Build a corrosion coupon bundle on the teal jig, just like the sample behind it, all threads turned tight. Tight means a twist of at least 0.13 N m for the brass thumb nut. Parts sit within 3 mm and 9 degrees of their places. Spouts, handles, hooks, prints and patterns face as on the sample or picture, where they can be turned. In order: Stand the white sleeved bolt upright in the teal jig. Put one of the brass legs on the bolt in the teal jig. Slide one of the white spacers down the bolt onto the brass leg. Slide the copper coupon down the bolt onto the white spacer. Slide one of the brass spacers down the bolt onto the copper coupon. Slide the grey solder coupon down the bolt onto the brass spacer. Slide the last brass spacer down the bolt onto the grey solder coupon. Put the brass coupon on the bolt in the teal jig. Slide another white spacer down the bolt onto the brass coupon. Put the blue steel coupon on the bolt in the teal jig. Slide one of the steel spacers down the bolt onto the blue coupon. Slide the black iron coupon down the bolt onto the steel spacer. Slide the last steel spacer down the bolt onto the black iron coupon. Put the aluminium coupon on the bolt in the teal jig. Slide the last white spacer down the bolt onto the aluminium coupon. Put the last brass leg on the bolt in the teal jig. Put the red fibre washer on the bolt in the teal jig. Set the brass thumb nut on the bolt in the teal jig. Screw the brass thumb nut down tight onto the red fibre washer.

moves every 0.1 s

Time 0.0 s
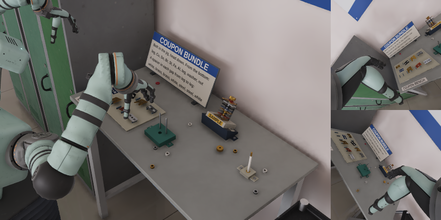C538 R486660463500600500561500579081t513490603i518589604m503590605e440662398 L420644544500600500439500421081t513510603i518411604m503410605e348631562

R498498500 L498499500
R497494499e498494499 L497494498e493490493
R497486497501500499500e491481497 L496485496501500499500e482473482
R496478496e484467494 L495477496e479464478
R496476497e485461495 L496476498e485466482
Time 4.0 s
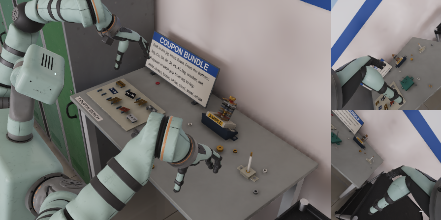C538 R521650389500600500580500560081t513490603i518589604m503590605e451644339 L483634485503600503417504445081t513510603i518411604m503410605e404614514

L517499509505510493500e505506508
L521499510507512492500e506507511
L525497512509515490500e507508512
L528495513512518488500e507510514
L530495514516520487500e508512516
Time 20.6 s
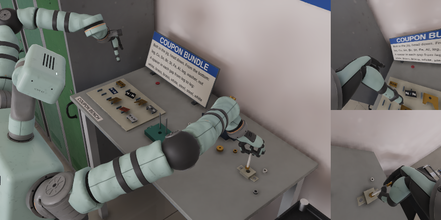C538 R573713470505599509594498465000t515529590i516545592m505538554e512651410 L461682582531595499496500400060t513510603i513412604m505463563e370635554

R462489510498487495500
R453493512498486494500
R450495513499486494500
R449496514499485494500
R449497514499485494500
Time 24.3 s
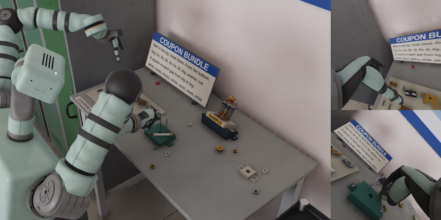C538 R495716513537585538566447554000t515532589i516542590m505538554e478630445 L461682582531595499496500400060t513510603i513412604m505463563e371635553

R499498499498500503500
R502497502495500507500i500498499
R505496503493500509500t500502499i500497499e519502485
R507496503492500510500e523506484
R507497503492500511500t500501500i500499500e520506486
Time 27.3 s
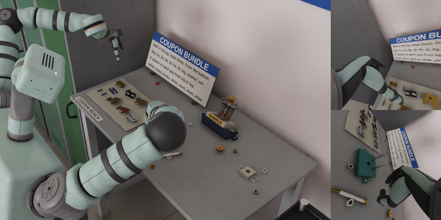C538 R514717499531595503511494599010t514523591i514555591m506536562e504638411 L461682582531595499496500400060t513510603i513412604m505463563e371635554

R507515488496484492500
R507515488497485492500
R506512490498487493500
R505509492498490495500
R502505496499494497500
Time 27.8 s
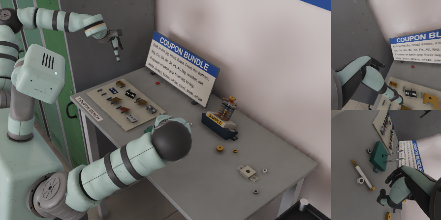C538 R518725494542590508484499599010t514523591i514555591m506536562e507641408 L461682582531595499496500400060t513510603i513412604m505463563e371635554

hold
hold
hold
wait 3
R498499499
hold
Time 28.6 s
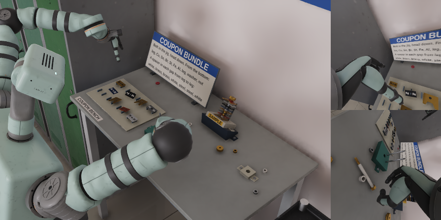C538 R518725494543590508482500598010t514523591i514555591m506536562e508642408 L461682582531595499496500400060t513510603i513412604m505463563e371635553

hold
hold
R494507498
R488516497
R488518497
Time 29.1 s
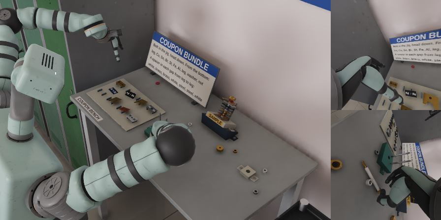C538 R515730493543590508482500598010t514523591i514555591m506536562e509645408 L461682582531595499496500400060t513510603i513412604m505463563e371635553

R492516498
R496513498
R498508499
R499503499
hold
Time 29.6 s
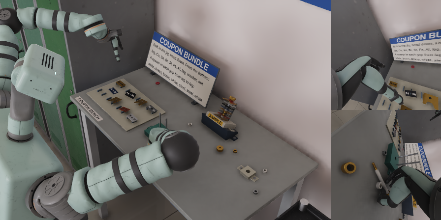C538 R513735493543590508482500598010t513523591i515555591m506536562e512651409 L461682582531595499496500400060t513510603i513412604m505463563e371635553

R500500499t501500500
hold
Rt501503500i500498501
Rt501505500i500496501
hold
Ri501495500
Ri501495500
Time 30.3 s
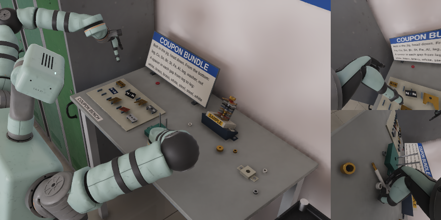C538 R513735493543590508482499598005t514527590i515552592m506536562e512651409 L460682582531595499496500400060t513510603i513412604m505463563e371635554

Rt500501500
Rt500501500i500496500
Rt500502500i500496500
Rt500503500i500496501
Rt500504500i500496501
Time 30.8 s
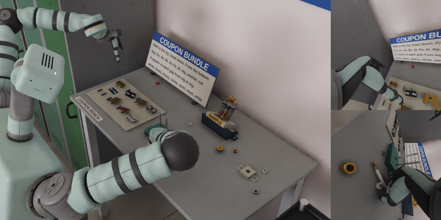C538 R513735493543590508482499598000t514529590i516547591m506536562e512651409 L461682582531595499496500400060t513510603i513412604m505463563e371635554

Rt501500500i500499500
Rt501502498i501498498m500500499
Rt501504497i501496497m500500497
hold
Rm500500497
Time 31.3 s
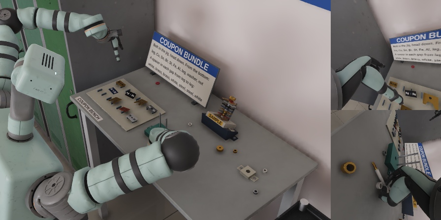C538 R513735493543590508482499598000t514530589i516546590m506536560e512651409 L461682582531595499496500400060t513510603i513412604m505463563e371635554

Rt501504499m500500497
hold
Rm500500497
R500497499
R500493499
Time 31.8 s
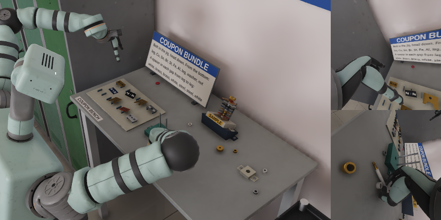C538 R513735493543590508482500598000t515530590i516546591m506537556e512650409 L461682582531595499496500400060t513510603i513412604m505463563e371635554

R500488499m500500498
R499486499t500501499i500498499m500501498
R499485499t500501500i500498500m500501500
R499486499
R499491499m500500502
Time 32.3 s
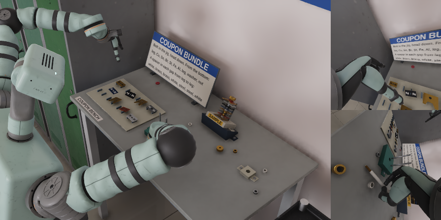C538 R513729493543590508482499598000t515530590i516546591m506537554e510645408 L461682582531595499496500400060t513510603i513412604m505463563e370635553

R499496499t500502499
hold
hold
R500499497499507501500
R500500495499514502500
